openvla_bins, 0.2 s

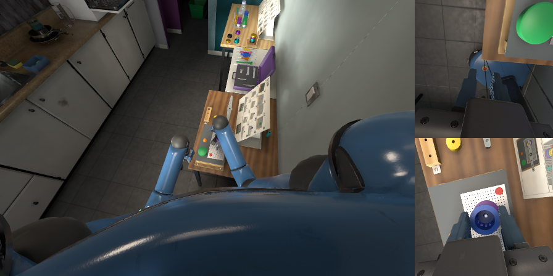R 79 -42 876, 9 12 99, 97 22 -11, 46. L -119 122 815, 0 46 89, 95 27 -14, 24. Base. Camera 905, 0 -47 -89

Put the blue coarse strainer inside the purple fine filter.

128 135 142 128 128 128 98 128 128 128 128 128 128 66 128 128 128
